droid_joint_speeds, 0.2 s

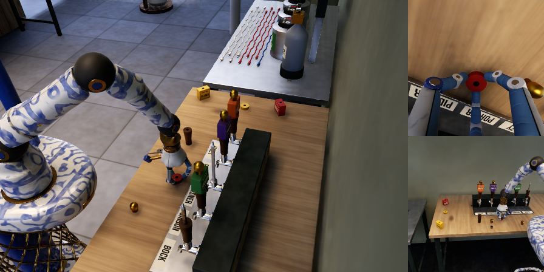R joints -24 51 20 105 -33 29 -24, 409 290 18, 1 0 -100, 0 100 0, 35, tips 0 -25 146, 22 13 146, -22 13 146. Torso joints 572. Base. Camera 816 -451 941, -28 70 -66, 94 33 -4

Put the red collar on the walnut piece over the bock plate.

[0.01, -0.02, 0.01, 0.00, 0.01, 0.02, -0.01, 0.86, 0.000, -0.006, -0.001, 0.009, 0.004, -0.001, -0.007, 0.008, 0.004, 0.000, 0.000, 0.000, 0.00]
